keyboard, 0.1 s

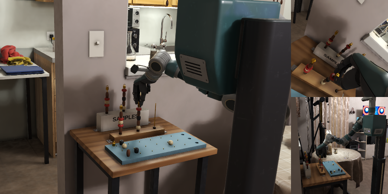R -4 413 1431, -2 100 5, -51 -5 86, 3, tips 15 37 124, 24 56 126, 6 55 125, -10 42 60, -21 40 54. Base. Camera 574, 1 26 96, 100 -5 0

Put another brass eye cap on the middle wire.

> f2 x3
